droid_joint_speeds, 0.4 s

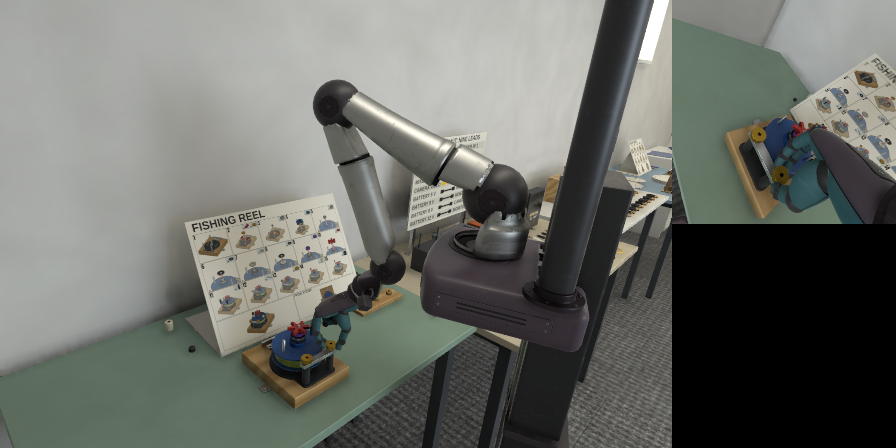R joints -1 68 2 136 -4 -60 -5, 354 50 108, -1 1 -100, 99 17 -1, 18, tips 14 27 124, 23 60 125, 6 61 125, -10 43 56, -22 42 51. Torso joints 939. Base. Camera 17 857 732, 36 -86 -35, -91 -41 6

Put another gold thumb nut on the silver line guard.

[-0.18, 0.00, 0.62, -0.28, 2.15, 0.02, 0.37, 0.96, -0.003, -0.003, 0.001, 0.000, 0.000, 0.000, 0.000, 0.000, 0.000, 0.000, 0.000, 0.000, 0.000, 0.000, 0.000, 0.000, 0.000, 0.000, 0.000]
